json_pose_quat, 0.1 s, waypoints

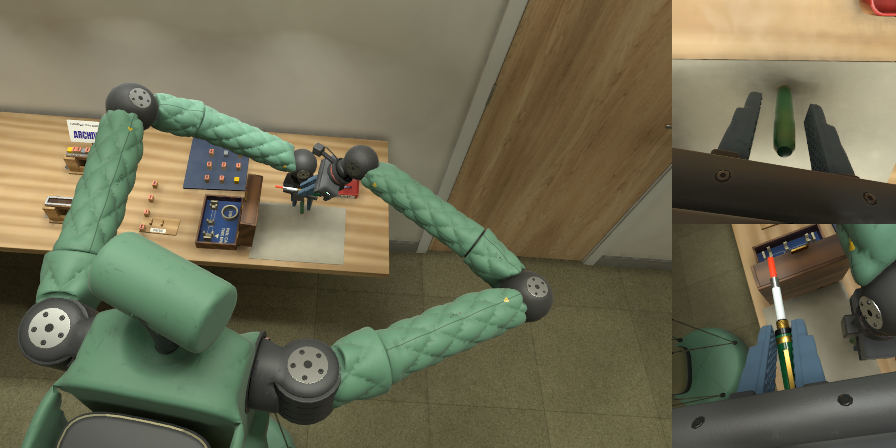R 640 -128 303, 0 68 -73, 100 0 0, 15. L 766 -96 48, 0 0 -100, -9 -100 0, 39. Camera -223 -296 1482, 55 4 -84, 17 -98 6
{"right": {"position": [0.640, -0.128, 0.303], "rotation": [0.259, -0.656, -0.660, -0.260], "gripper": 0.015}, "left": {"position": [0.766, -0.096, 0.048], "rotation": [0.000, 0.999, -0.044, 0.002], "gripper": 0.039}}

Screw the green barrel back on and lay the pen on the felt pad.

{"right": {"position": [0.641, -0.129, 0.304], "rotation": [0.257, -0.662, -0.655, -0.259], "gripper": 0.000}, "left": {"position": [0.766, -0.097, 0.048], "rotation": [0.000, 0.999, -0.045, 0.003], "gripper": 0.005}}
